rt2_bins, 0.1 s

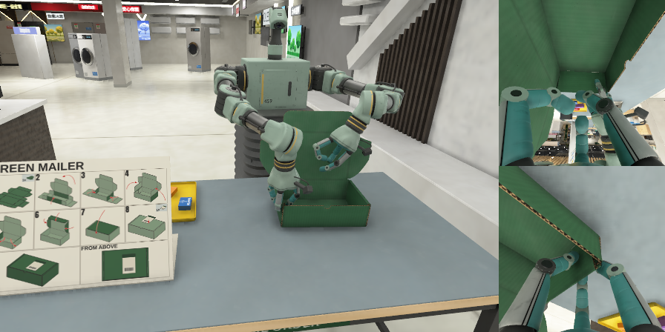R 618 -116 59, -18 7 -98, 0 -100 -7, 14, tips 0 -14 149, 0 12 145, -16 10 143. L 578 25 161, -7 -51 -86, 90 35 -27, 11, tips 0 -3 146, 16 -9 111, -16 -9 110. Base. Camera 1437 -387 553, -90 18 -39, 19 98 2

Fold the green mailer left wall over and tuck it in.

0 126 125 128 128 128 129 226 128 128 128 128 128 128 128 128 128 126 124 128 128 128 129 238 128 128 128 128 128 128 128 128 127 128 128 128
